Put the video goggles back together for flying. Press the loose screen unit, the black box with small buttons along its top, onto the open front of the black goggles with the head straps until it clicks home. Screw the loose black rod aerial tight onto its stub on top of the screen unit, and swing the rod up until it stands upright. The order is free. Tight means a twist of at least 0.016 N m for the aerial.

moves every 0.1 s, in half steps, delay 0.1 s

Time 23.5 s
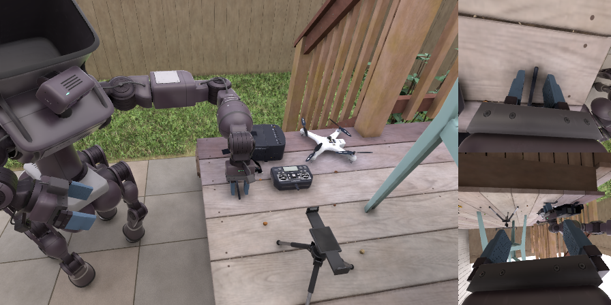C539 R424631358571564529456509589094e333652307 L517680416502596472401499490035e496632513

L500514500
hold
hold
L500510500500500502495
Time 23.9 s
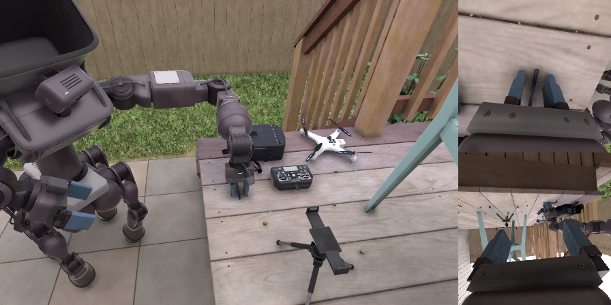C539 R424631358571564529456509589094e333652307 L517680416503596472401500489035e496632513

hold
hold
hold
L496510499502500502495
hold
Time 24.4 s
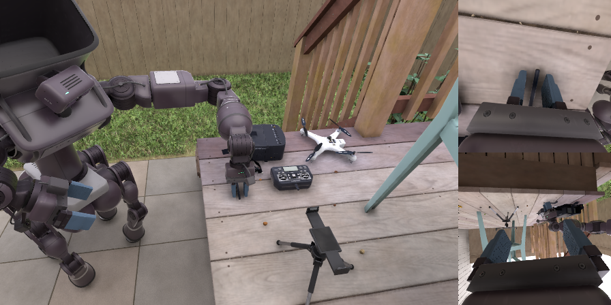C539 R424631358571564529456509589094e333652307 L517680416503596472401500489026e496632513

L496510499500500502495
hold
L496508499500500502495
hold
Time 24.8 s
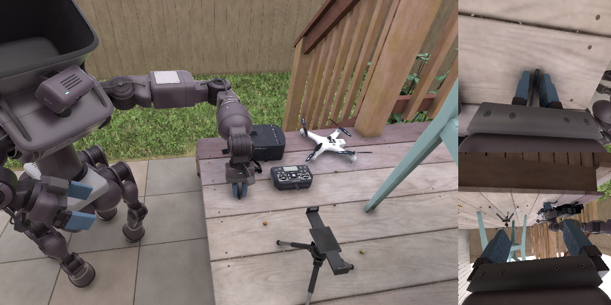C539 R424631358571564529456509589094e333652307 L517680416503596472401500489017e496632513

L498510500500500502495
hold
L496510499500500502496
hold
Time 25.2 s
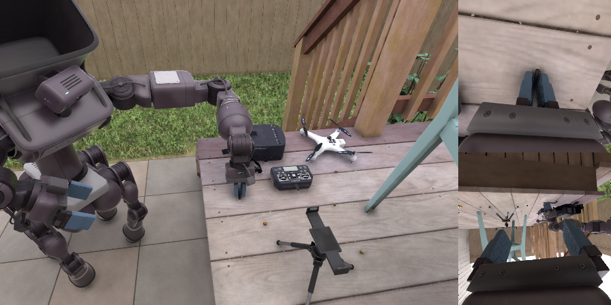C539 R424631358571564529456509589094e333652307 L517680416503596472401500489009e496632513

L496510499500502502497
hold
hold
hold
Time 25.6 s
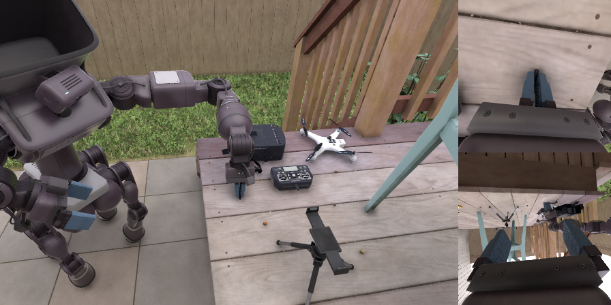C539 R424631358571564529456509589094e333652307 L517680416503596472401500490007e496632513

L496494497
L496466497
L492448476500500500500
L483450444
L470476414
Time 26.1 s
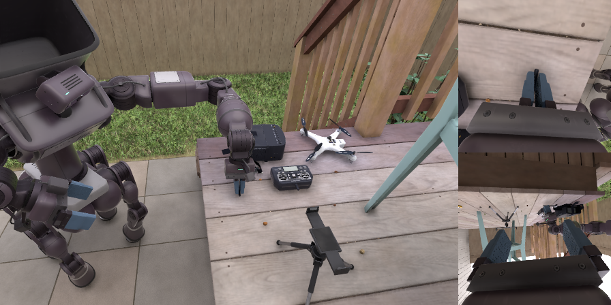C539 R424630358571564529456509589094e333652307 L514672409503596472401500490007e497631509

R502504498 L468498399e509514406
R500500500 L471518416500502500500e505516420
L482538450e500522453
L495550483e499524484
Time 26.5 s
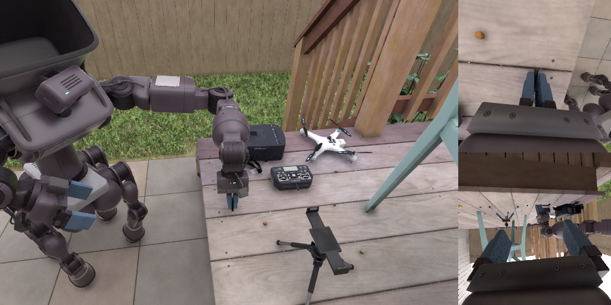C539 R424631358571564529456509589094e333652307 L510675395502596472400500491007e498634494

L500542498
L500524500500500500528
hold
L500506500
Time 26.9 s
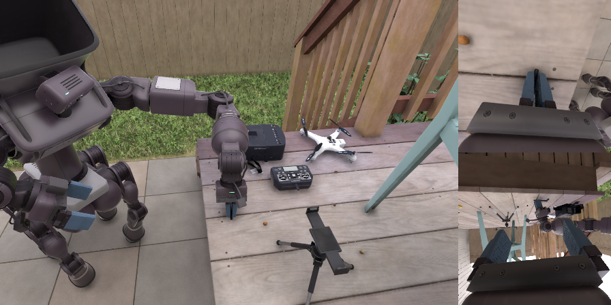C539 R424630358571564529456509589094e333652307 L509680395502596472400500491009e498637493

hold
hold
hold
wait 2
R537516520493486505460 L504480501
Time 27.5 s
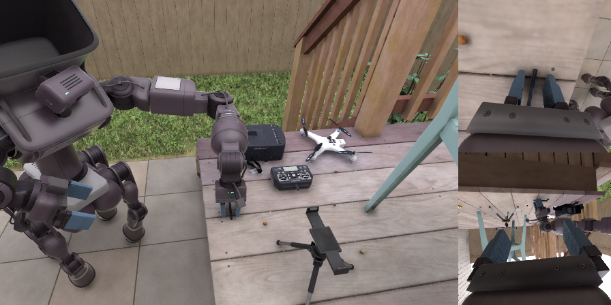C539 R424631358571564529456509589094e333652307 L509680395502596472400500491034e498637493

R574532541487472508460 L504452503
R596540554482464511460 L506430503
R591538553482464511500 L500428510499498504500
R591538553482464511460 L499426530498490510500
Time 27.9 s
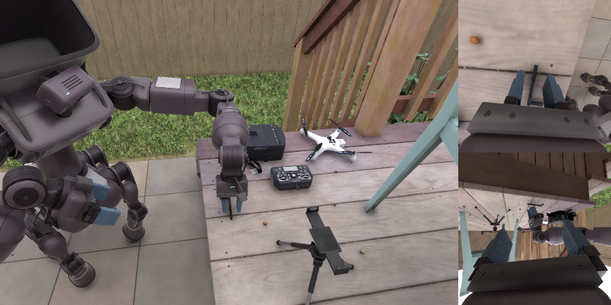C539 R438637365561571535440513579077e355653310 L510671395502596472400500491035e498632494

R594540554484464512465 L501430555499480518500e500462551
R595540552484464512500 L502430575498474524500
R593538550482464509500 L501430583498472526500
R591540549482464509500 L502436589497470528500
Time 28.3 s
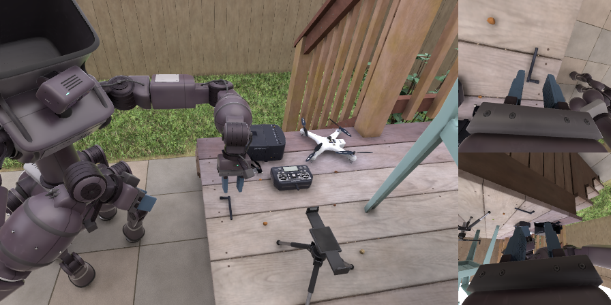C539 R457644375545580540421515560035e378653318 L510656406494595471404487477035e497625507

R591540549482464511500 L501436591497470530500
R591540549482464511500 L501434591497470530500
R591538549482464511500 L501434591497470530500
R591540549484466510500 L502434589497470528500
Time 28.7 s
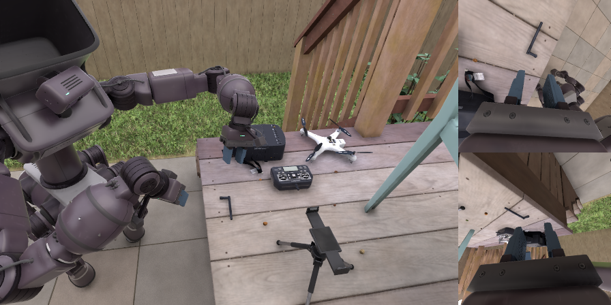C539 R475652385529587539408514536035e397649331 L510643425482592466415468458035e493618524

R593538548484466510500 L502434587497470528500e463456577
R593538548482464509500 L502434587499470530500e460454572
R592536545482464511500 L502434587499470530500
R582534542484470510500 L503440580498472526500
